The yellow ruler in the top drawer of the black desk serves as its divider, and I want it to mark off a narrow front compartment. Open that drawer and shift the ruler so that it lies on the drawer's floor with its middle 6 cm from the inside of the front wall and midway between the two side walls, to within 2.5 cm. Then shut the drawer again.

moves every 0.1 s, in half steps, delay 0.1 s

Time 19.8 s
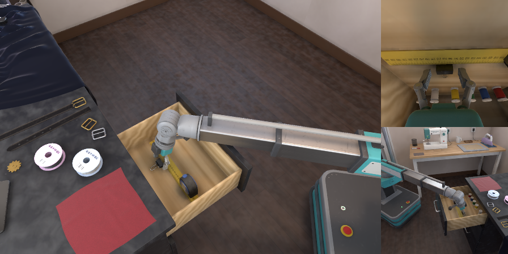C555 R469725371475595481559500419054e506678374

R495484496487472516500
R494486498489468515500
R494490498493464512500
R496494498495464507500
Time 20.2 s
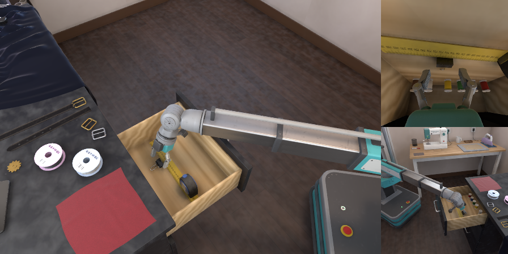C555 R468722370469589467574501432054e508678379

R498496499497464503500
R503498499498462499500
R505500498499462497500
R509500495499464497500
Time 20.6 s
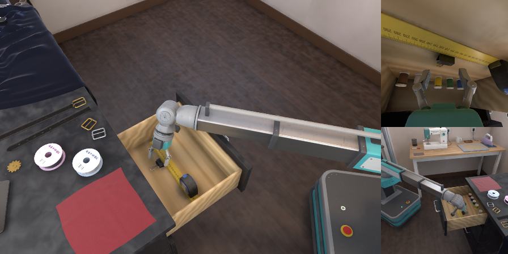C555 R468721370477587457590502456054e503678384

R512500492501464498500
R516500487501462498500
R520500482500462500500
R524500480502462501500
